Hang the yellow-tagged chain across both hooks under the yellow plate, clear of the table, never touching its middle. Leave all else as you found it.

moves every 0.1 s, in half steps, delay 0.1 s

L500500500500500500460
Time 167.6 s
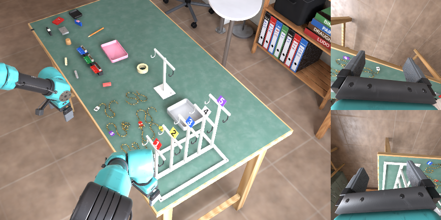C550 R486787392500600501426500567094 L395799491500600500426500567095

L506500500500502500460
L513502501501506499460
L528504502501512499460
L545506502503520497460
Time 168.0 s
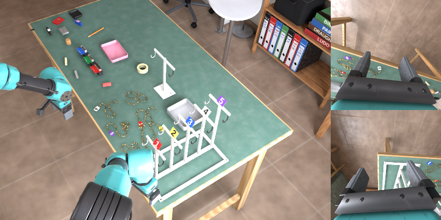C550 R486787392500600501426500567094 L397799491501600500428500569067

L559508501504526496462
L569508503506530494500
L576510504506534494500
L576510504503534494500
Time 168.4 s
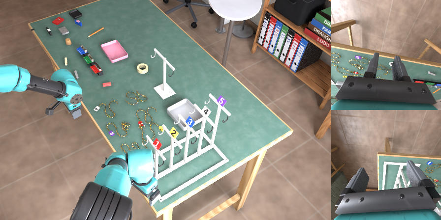C550 R486787392500600501426500567094 L411801492504600503443500582031

L578510502503534494500
L575510502504534493500
L575510502503534491500
L575510502501532493500
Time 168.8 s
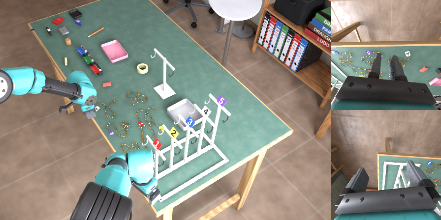C550 R486787392500600501426500567094 L427803492510599503467500594024

L576510501501532493500
L576510501501534493500
L578510502501534493500
L575510502500532492500
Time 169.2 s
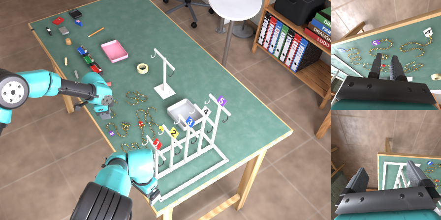C550 R486787392500600501426500567094 L446805493516599500495500600024

L576510501500532492500
L576508501500534492500
L575510502500534492500
L574510501498532493500
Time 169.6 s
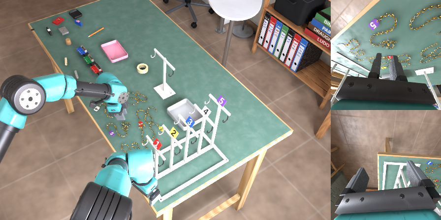C550 R486787392500600501426500567094 L461807493521598496517500598024

L575510500498532493500
L575510500498534493500
L575510500498534493500
L574510501496532493500
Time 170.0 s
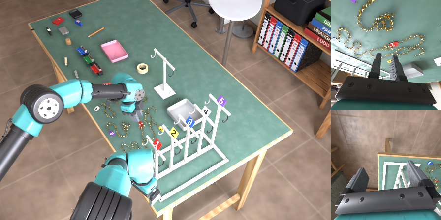C550 R486787392500600501426500567094 L478809493524596489542500591024

L575510502496532493500
L574510501496532493500
L566512500497528494500
L551516502498522496500
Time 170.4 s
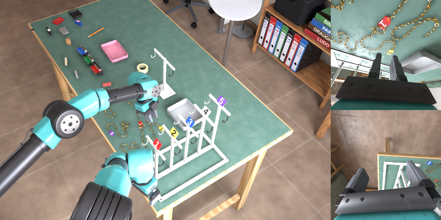C550 R486787392500600501426500567094 L494811493525595480563500578024

L533516501497514497500
L517516500499508499500
L507512501
L501510501
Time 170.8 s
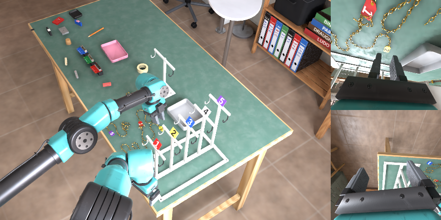C550 R486787392500600501426500567094 L500814493524594476570500571024

L500506500
hold
hold
L500502500
L501510501
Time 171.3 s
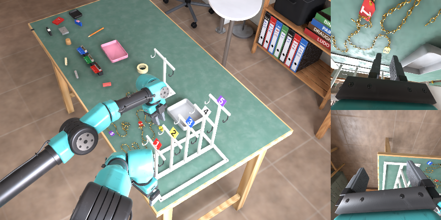C550 R486787392500600501426500567094 L500815493524594476570500572024

L504518501
L506528500
L507534498
L503532500
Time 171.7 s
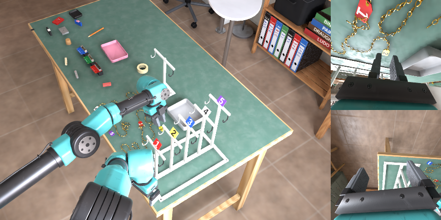C550 R486787392500600501426500567094 L501819493524594476570500572024

L501526499
L500516500
L500512500
hold
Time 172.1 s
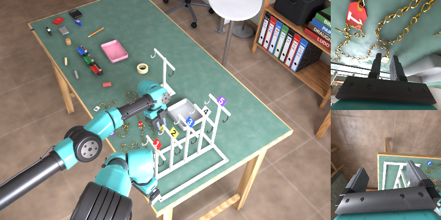C550 R486787392500600501426500567094 L501825492524594476570500572024

L500504500500500500476
hold
hold
hold
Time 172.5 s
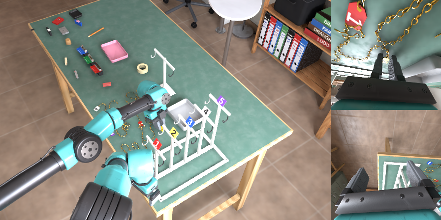C550 R486787392500600501426500567094 L501825492524594476570500572009

hold
hold
hold
hold
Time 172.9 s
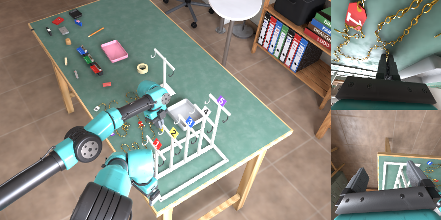C550 R486787392500600501426500567094 L501825492524594476570500572005

L500498500
L500494500
R500496503501496499500 L496482499
R500494506501494499461 L493470496499500499500
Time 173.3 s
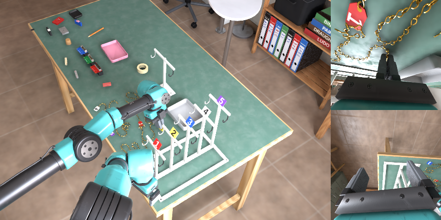C550 R486787392500600501426500567094 L501824493524594476570500572004

R499490507501492499500 L487456493
R499488510503488497500 L483450492499498499500
R496484513506484497500 L479436491499498499500
R496482516506482497500 L476428488497498497500
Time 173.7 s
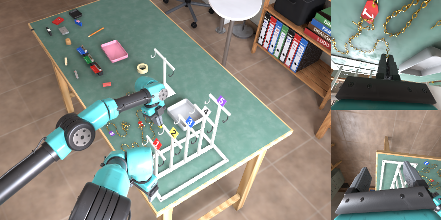C550 R486785393502600502422500562075 L499816491526594476569500572004

R496478518507478496500 L474416486497498497500
R496474521508474494500 L473406488496498496500
R496472524508472494500 L476402488496498496500
R495470526508472497500 L480400489496498496500
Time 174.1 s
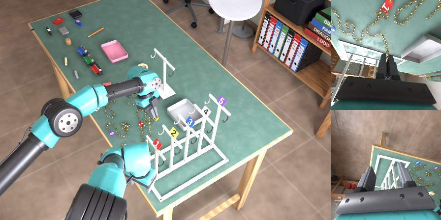C550 R485780397504600508412500548055 L493798489528592474568500573004

R495470526510470498500 L484398490494498494500
R495470526511470497500 L486396495494498494500
R495470526511470497500 L490394496494496494500
R495470526511470497500 L494396494494496494500
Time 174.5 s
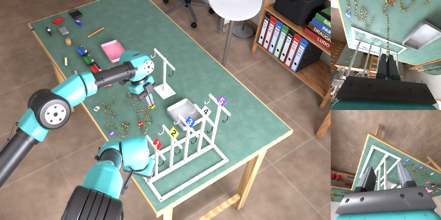C550 R484773403504599516404500527055 L489775487533590472567499575004

R494472527513472498500 L496396493494496494500
R494472527514474500500 L495398487493496493500
R494474527516476498500 L494398480493498493500
R492478526517478500500 L492402473494498494500
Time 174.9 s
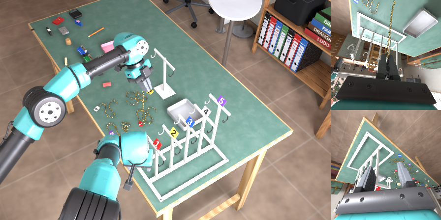C550 R483766409501596528400500504055 L488750484538587468564500577004

R492480526518480501500 L491406466496498496500
R494480527520482502500 L489406459497496494500
R494484527523484502500 L488410452494496494500
R494486527524484504500 L485410447494498494500
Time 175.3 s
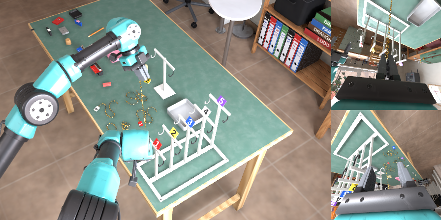C550 R481762415496592539400500490055 L486732478542585467562500578004

R494486527524486504500 L484412444497498494500
R492488526524488504500 L482414441497498494500
R494488524524488506500 L483414440496498496500
R494488524524486506500 L483414440496498496500
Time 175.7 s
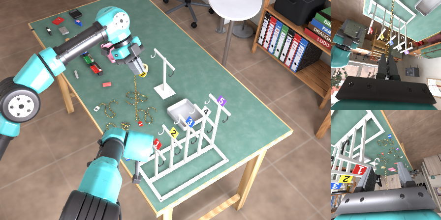C550 R480759420489583554402501480055 L483712466546582465561500579004

R494488524524488506500 L483416440496498496500
R492488526523488508500 L483416440496498496500
R494488524520488508500 L486424445497498497500
R495488520519490507500 L488432452498498496500
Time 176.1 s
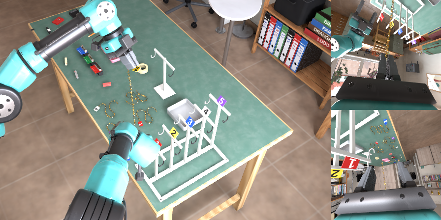C550 R478756427478570568405500469055 L479691451549579464559500581004

R493490516517490505500 L488440458497498494500
R495492514514492505500 L489450465
R496494513511494505500 L494460472499500499500
R497494509509494505500 L495470479499500499500
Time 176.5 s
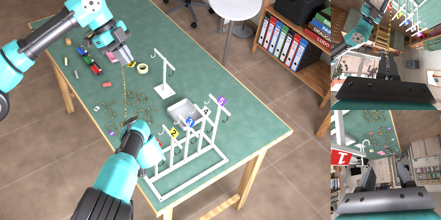C550 R477754430472562573407500464055 L476680443552577463558500581004

R499496504506496503500 L495480487
R500498503 L497488492
R499500501501500501500 L498494496
hold
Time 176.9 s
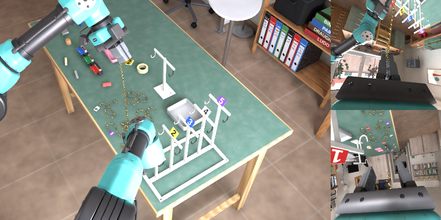C550 R477753431469558575408500462055 L475675440552577463558500581004

R500500500
hold
hold
hold
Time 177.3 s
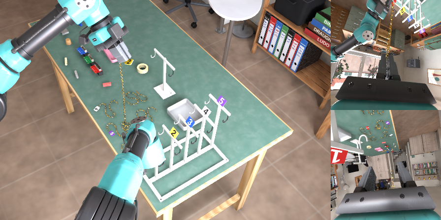C550 R476753431468557576408500462055 L475675439552577463558500581004

hold
hold
hold
hold
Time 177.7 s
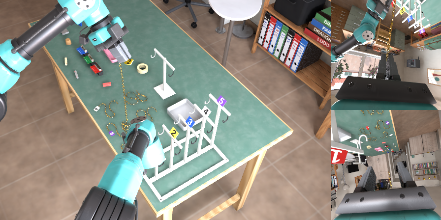C550 R476753431468557576408500462055 L475675439552577463558500581004

hold
hold
hold
hold
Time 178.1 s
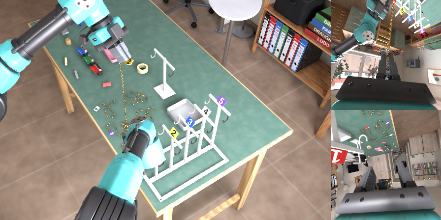C550 R476753431468557576408500462055 L475675439552577463558500581004

hold
hold
hold
hold
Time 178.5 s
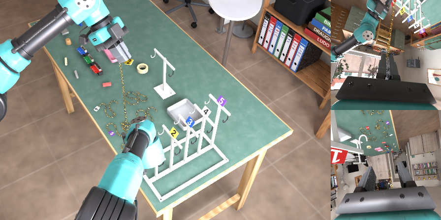C550 R476753431468557576408500462055 L475675439552577463558500581004

hold
hold
hold
hold
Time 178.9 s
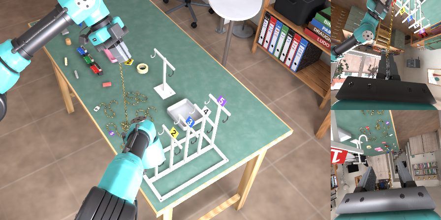C550 R476753431468557576408500462055 L475675439552577463558500581004

hold
hold
hold
hold
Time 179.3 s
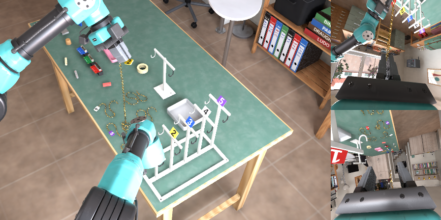C550 R476753431468557576408500462055 L475675439552577463558500581004

hold
hold
hold
hold
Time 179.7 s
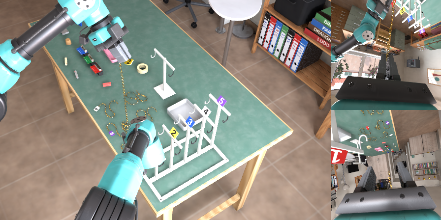C550 R476753431468557576408500462055 L475675439552577463558500581004

hold
hold
hold
hold
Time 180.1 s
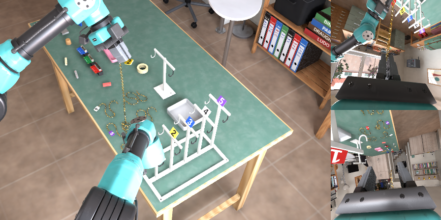C550 R476753431468557576408500462055 L475675439552577463558500581004

hold
hold
hold
hold
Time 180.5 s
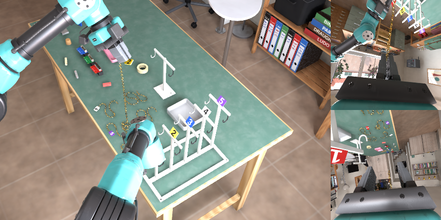C550 R476753431468557576408500462055 L475675439552577463558500581004

hold
hold
hold
hold
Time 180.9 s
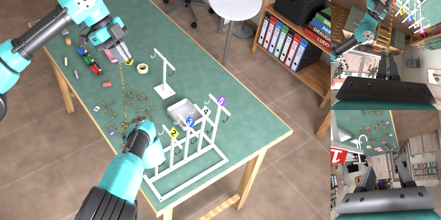C550 R476753431468557576408500462055 L475675439552577463558500581004

hold
hold
hold
hold
